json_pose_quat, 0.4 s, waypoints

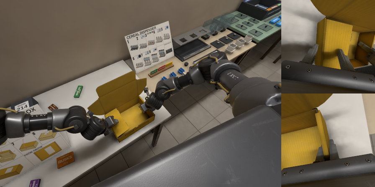R 509 -230 29, 40 7 -91, 18 -98 0, 9. L 448 0 96, 34 -32 -88, 6 -93 36, 57. Base. Camera 116 -30 801, 53 -23 -81, -40 -92 0
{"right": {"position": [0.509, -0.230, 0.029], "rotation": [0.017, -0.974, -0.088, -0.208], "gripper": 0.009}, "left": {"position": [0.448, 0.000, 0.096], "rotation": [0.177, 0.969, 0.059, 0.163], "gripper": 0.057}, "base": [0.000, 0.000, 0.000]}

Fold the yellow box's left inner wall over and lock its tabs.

{"right": {"position": [0.509, -0.230, 0.027], "rotation": [0.017, -0.974, -0.088, -0.207], "gripper": 0.006}, "left": {"position": [0.448, -0.008, 0.084], "rotation": [0.153, 0.972, 0.063, 0.166], "gripper": 0.054}}
